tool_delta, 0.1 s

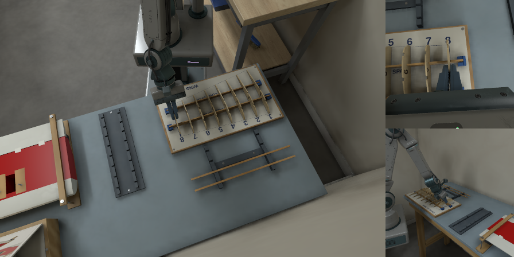R -76 793 370, 17 84 -51, -95 0 -32, 2. Base. Camera 853, -1 93 37, 100 1 0

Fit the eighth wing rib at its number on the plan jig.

R498501502501501499498 B500500500
